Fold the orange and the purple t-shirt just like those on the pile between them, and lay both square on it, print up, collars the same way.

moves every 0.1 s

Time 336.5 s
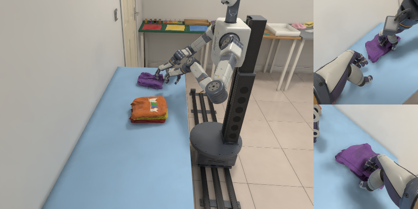C534 R509700639487599490401486495044t515517624i521576625m504577625r487577622l472579609e571673722 L526684600486597518594519471041t515481624i521426626m504425625r488424622l472423609e577648502

R500505500 L501499499500500498500
R500504500 L501500499
L500500499500500499500
R500501500
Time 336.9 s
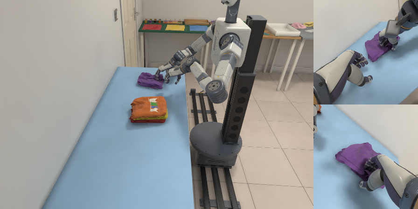C534 R509701639487599490401486495044t515517624i521576625m504577625r487577622l472579609e571674722 L526684599488598519594517470040t515481624i521426626m504426625r488425622l472423609e577648502

hold
hold
R499500500500500501500r500496500l501496500
R498500500t500505500i500498500m500499500r500494500l501494500
R497501500500500502500t500504500i500496500m500496500r500496500l500496500
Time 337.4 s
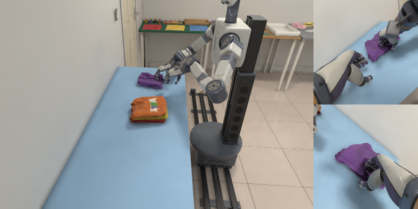C534 R509701639485598490401485495041t515520624i521575625m504576625r487573622l473575609e571674722 L526684600488598519594517470040t515481624i521426626m504426625r488425622l472423609e577648502

R497500500500500502500t500504500i500498500m500499500r500497500l500497500
R498501500500500502500t500503500i500496500m500496500r500498500l500498500
R497500500500500502500i500499500m500500501r500497500l500497500
R497501500500500503500t500508499i500496500m500498500r500497500l500497500
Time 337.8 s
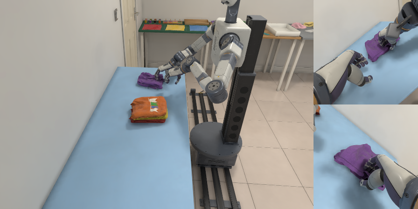C534 R508701639482598490402481495034t515523624i521572625m504572625r487570622l472572609e572674722 L526684600488598519594517470040t515481624i521426626m504426625r488425622l472423609e577648502

R498500499499500503500t500504500i500496500m500495500r500496500l500496500
R498501500499500503500t500503500i500496500
R498500500500500503500t500503500i500495500m500496500r500496500l500496500
R498501500500500504500i500495500m500496500
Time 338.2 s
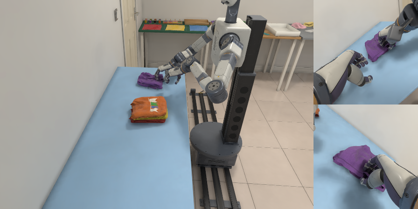C534 R507701639477597490403477495023t515529624i521566625m504567625r487565622l472567609e573675722 L526684600488598519594517470040t515481624i521426626m504426625r488425622l472423609e577648502

R498500499500500504500t500503499i500499500m500499500r500497500l500496500
R499501500500500505500t500508498i500496499m500498500r500497500l500496500
R499500500500500505500t501513496i500494498m500497499r500497500
R499501500499500506500
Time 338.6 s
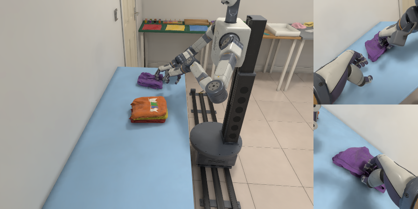C534 R506701639471595490405470495008t516539621i521560624m504564624r488561622l472563609e574675722 L526684600488598519594517470040t515481624i521426626m504426625r488425622l472423609e577648502

R498500500499500505500t501507498i500496499m500497499r500498500l500499500
R499501500500500503500l500498500
Rr500499500
Rt500503500i500498500m500498500r500499500
R500500500r500499500l500499500
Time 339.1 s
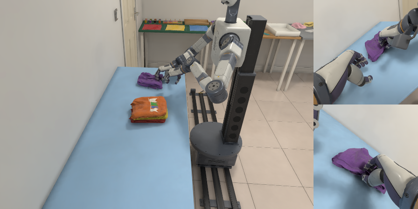C534 R505701639467594489406466495003t516542621i521559624m504561624r488559621l472561609e575676723 L526684600488598519594517470040t515481624i521426626m504426625r488425622l472423609e577648502

Rt500503499i500497499r500498500l500499500
Rt500504499i500496499m500498500r500498500l500498500
Rr500498500
hold
Rt500505499i499495499m500498500r500498500l500499500
hold
Rm500497499l500498500
Rt500506498i500494498m500497499r500498500
Rt500507498m500497499l500498500
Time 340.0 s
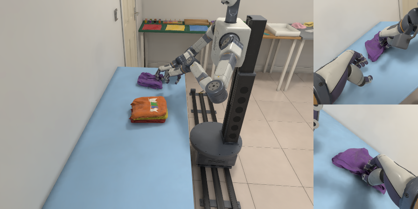C534 R505701639467594489406466495001t516543622i521558625m504558624r487556622l472557609e575676723 L526684600488598519594517470040t515481624i521426626m504426625r488425622l472423609e577648502

hold
hold
Ri500493498m500497499r500498500
hold
Rt500507497l501499500
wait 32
R501500500e498498502
R503500500500500499500
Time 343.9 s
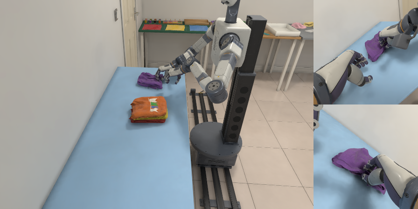C534 R506701639467594489406466495000t516543622i521558625m504557624r487554622l473555609e575676723 L526684600488598519594517470040t515481624i521426626m504426625r488425622l472423609e577648502

R506499500500500498500
R508498500500500497500
R510498499500500497500
R511498499500500496500
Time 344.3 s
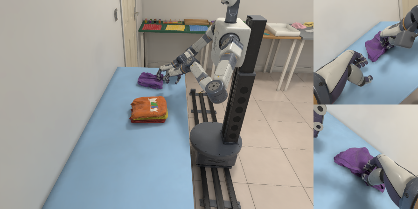C534 R509700639470595489405470495000t516543622i521558625m504557624r487554622l473555609e575676723 L526684600488598519594517470040t515481624i521426626m504426625r488425622l472423609e577648502

R512499499500500496500
R512499499500500497500
R512499499500500497500
R511499499500500497500
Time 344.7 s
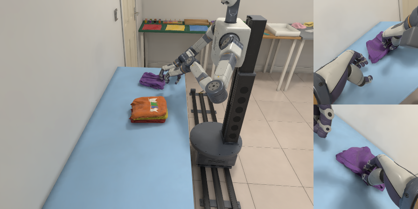C534 R514700638475596489404474495000t516543622i521558625m504557624r487553622l473555609e576676723 L526684600488598519594517470040t515481624i521426626m504426625r488425622l472423609e577648502

R509500500500500497500
R507500499500500498500
R506500500501500498500
R504500500
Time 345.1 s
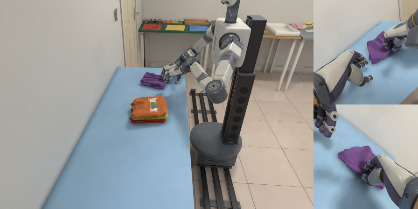C534 R517700638478597490403477495000t516543622i521558625m504557624r487553622l473555609e577677723 L526684600488598519594517470040t515481624i521426626m504426625r488425622l472423609e577648502

R502500500
hold
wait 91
R502500500
R504500499500500499500
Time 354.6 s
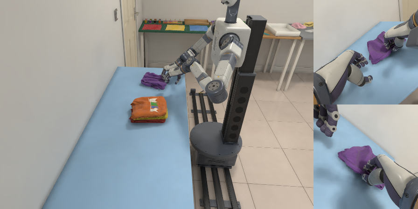C534 R518699638479597490403478494000t516543622i521558625m504557624r487553622l473555609e577677723 L526684600488598519594517470040t515481624i521426626m504426625r488425622l472423609e577648502

R507500499e500499501
R509500499500500499500e501499502
R511500500500500499500e502501502
R513501500500500498500
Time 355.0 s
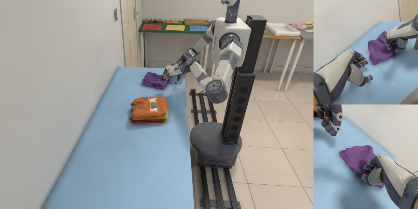C534 R521700638480597490402479494000t516543622i521558625m504557624r487553622l473555609e577677723 L526684600488598519594517470040t515481624i521426626m504426625r488425622l472423609e577648502

R514500499500500498500
R515500499500500498500
R514500499500500498500
R514501499500500498500
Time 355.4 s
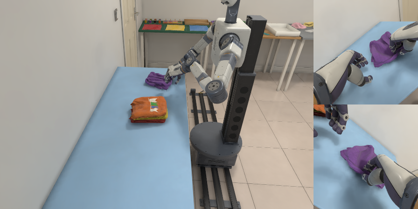C534 R527700638483598490402482494000t516543622i521558625m504557624r487553622l473555609e579678723 L526684600488598519594517470040t515481624i521426626m504426625r488425622l472423609e577648502

R514500499500500498500
R514500499500500498500
R514500499500500498500
R513501499500500498500
